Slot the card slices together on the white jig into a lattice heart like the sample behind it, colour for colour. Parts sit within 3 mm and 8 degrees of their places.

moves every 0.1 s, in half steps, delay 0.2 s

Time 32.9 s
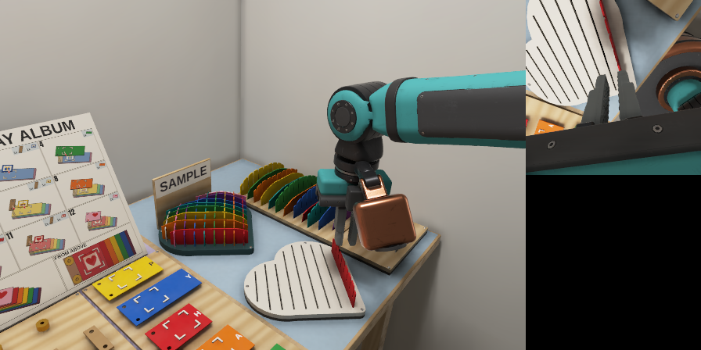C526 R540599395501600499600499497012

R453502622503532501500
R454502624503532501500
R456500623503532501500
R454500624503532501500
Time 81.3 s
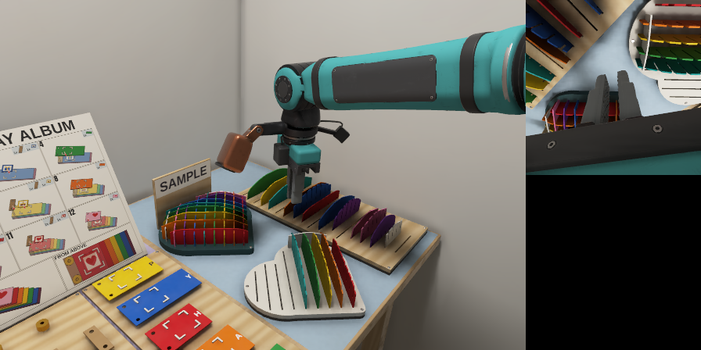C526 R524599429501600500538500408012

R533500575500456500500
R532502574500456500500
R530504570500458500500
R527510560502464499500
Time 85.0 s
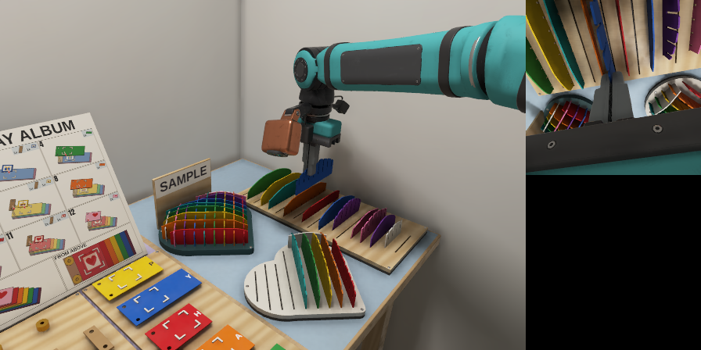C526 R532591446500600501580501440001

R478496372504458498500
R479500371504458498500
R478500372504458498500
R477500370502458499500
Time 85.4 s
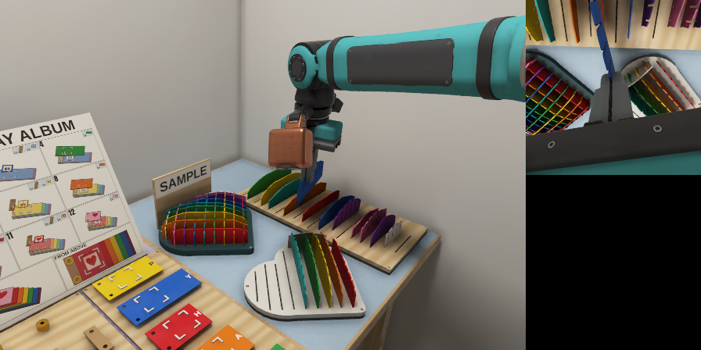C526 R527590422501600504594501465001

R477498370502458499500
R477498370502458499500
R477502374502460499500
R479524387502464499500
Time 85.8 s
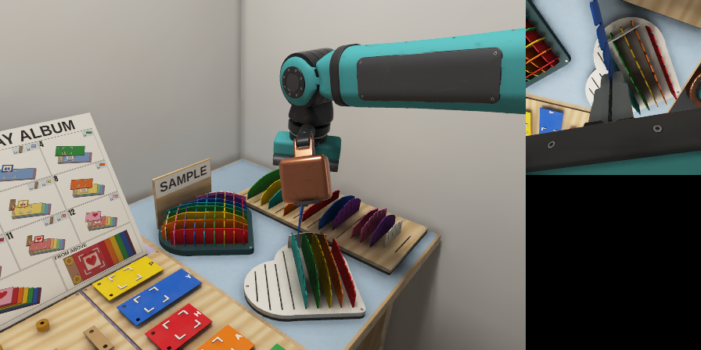C526 R524591401501600506599500487001

R483550407502470499500
R489576440500480500500
R496584471
R500572491
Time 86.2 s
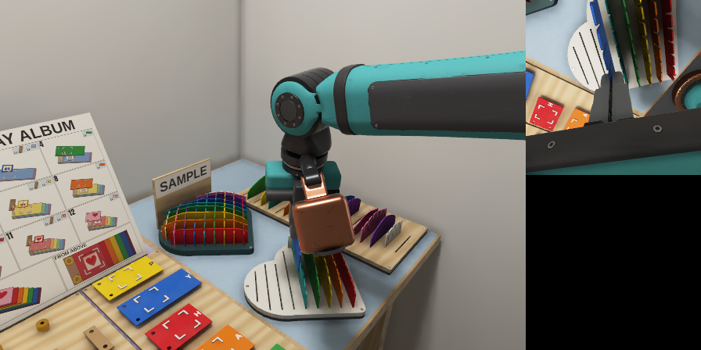C526 R520598384500600508600499506001

R501550497
R501524497
hold
hold
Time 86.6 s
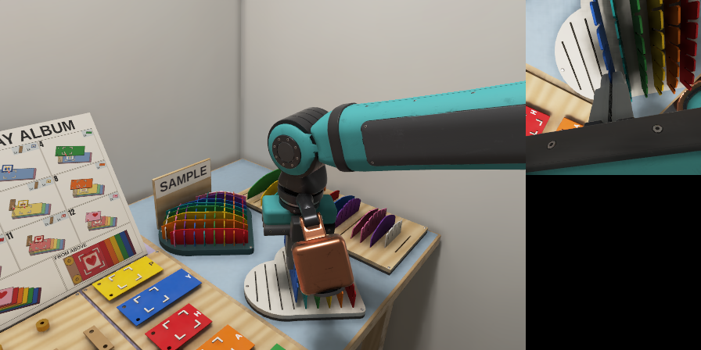C526 R520609383500600507600499507001

hold
R502502499
R500508500503502501500
R497508499
R496504497
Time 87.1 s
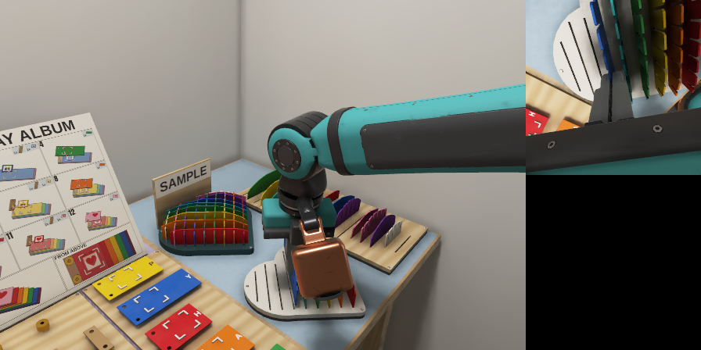C526 R520610383500600508600500507001

R501500497
R504500500
R504500498
R499502498
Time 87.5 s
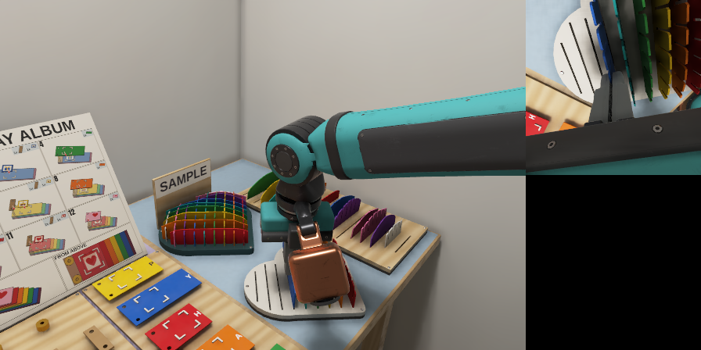C526 R519611383500600508600500507001

R499504498498500501500
R501506497496500500500
R502508499488500499500
R503510501486500499500
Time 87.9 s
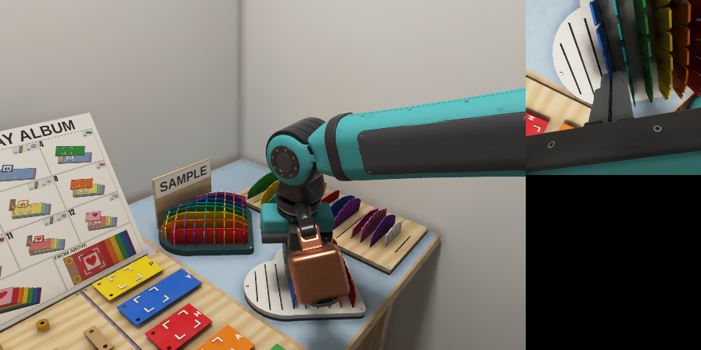C526 R519612383500600507600500507001

R501506502488500499500
hold
R502498499
hold
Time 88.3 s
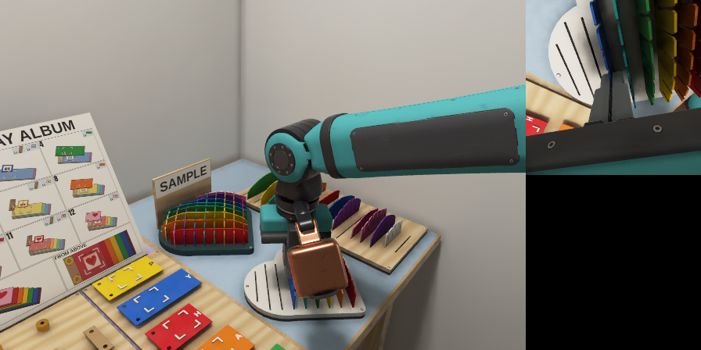C526 R519613384500600500600500507001

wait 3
R504498498
hold
hold
R502498499500500500511
hold
hold
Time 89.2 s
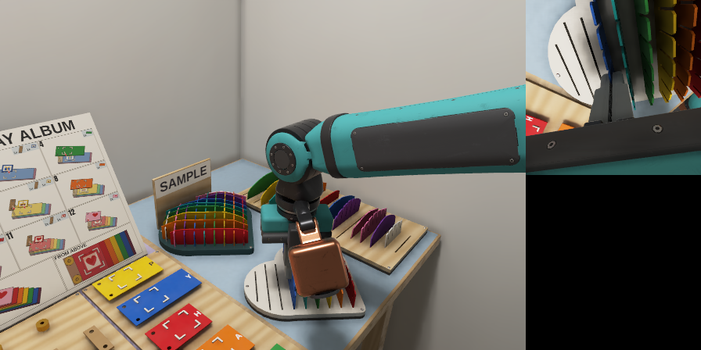C526 R519613384500600500600500507012

hold
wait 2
R503486496
R503472496
R504442495
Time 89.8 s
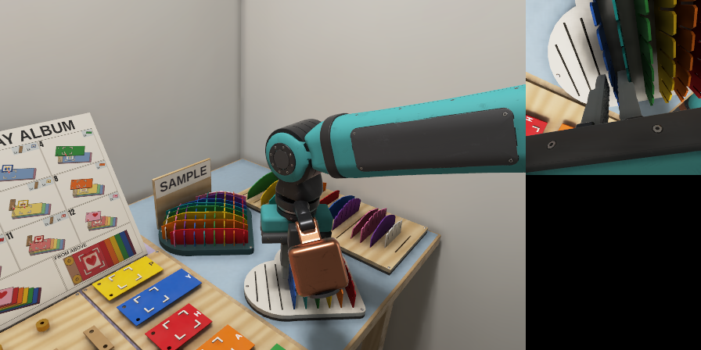C526 R519613384500600500600500507012

R507424501500504500500
R526428520500516500500
R545448546500528500500
R561474565500538500500
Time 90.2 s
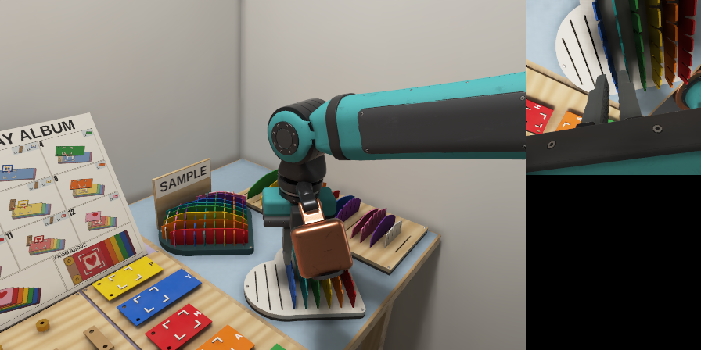C526 R521602384500600500600500504012

R566488574500542500500
R569498575502544499500
R570502576502544499500
R570502576502542499500
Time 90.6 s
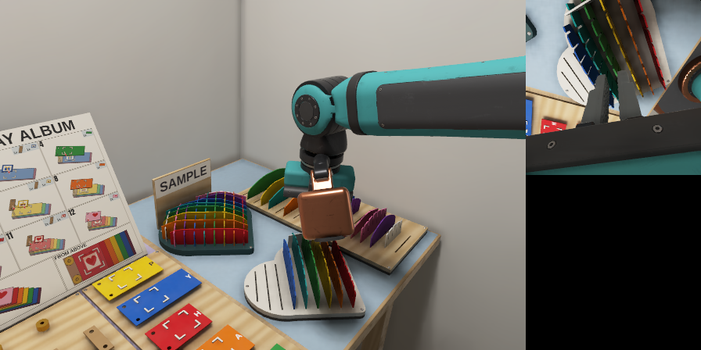C526 R532599397500600500598500479012

R570502576502542499500
R567500576502542499500
R566502574502544499500
R563506568500540500500
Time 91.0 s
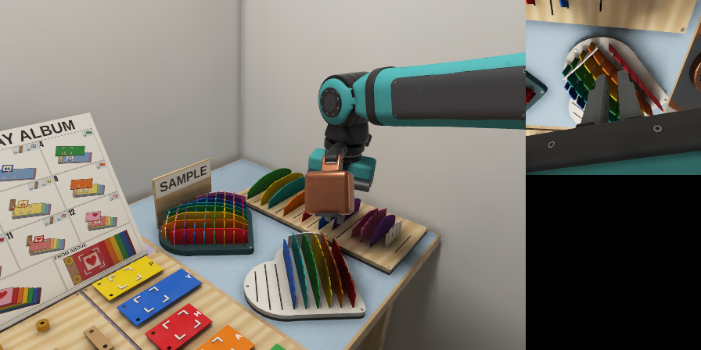C526 R544600411500600500589500454012

R557512561502534499500
R539520540502524499500
R520524521
R507518505
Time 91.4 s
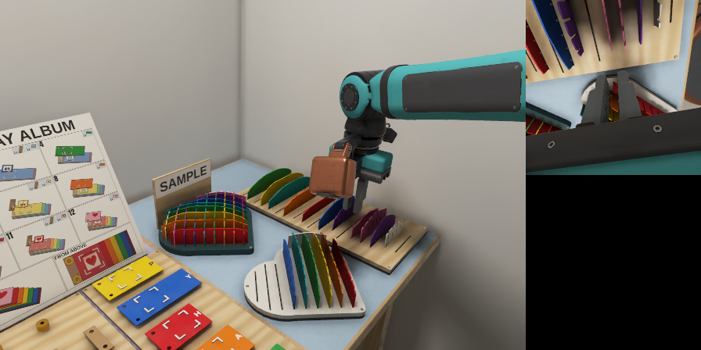C526 R554602422500600500577500436012

hold
hold
hold
hold
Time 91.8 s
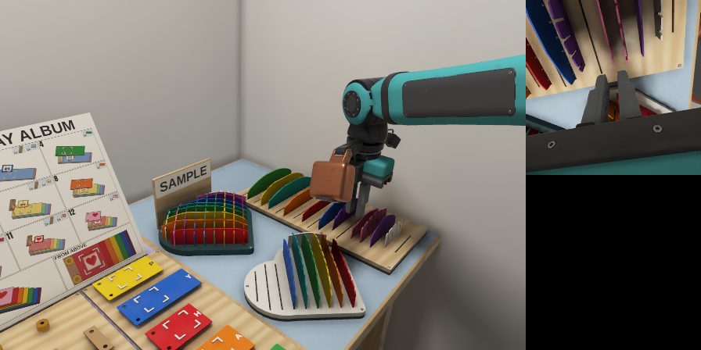C526 R554604423501600500576500435012

R500506500
R499516498
R499534498
R501548497
R501554497
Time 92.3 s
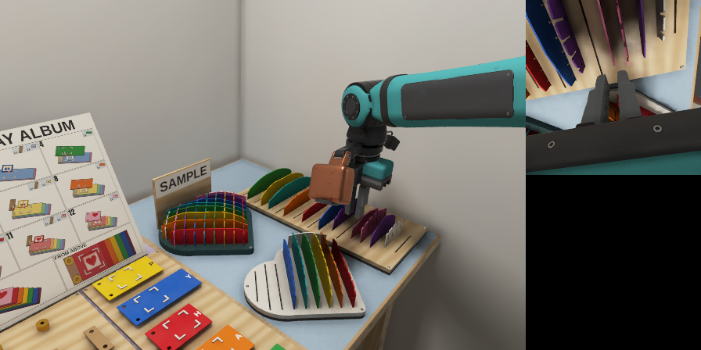C526 R554607423501600500576500435012

R502550499
R501538497
R502528499
R501514497
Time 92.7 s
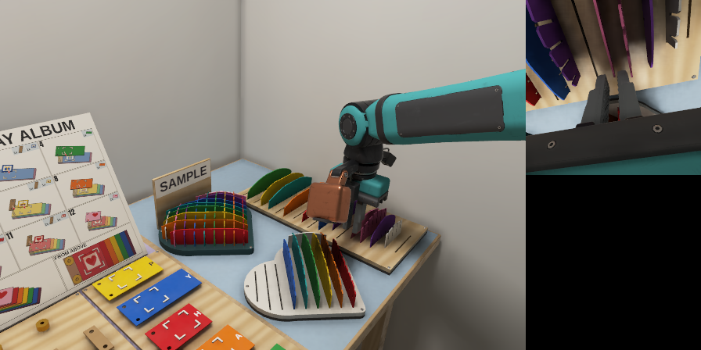C526 R554617423501600500576500435012

R502506499
hold
hold
R501498497500500500488
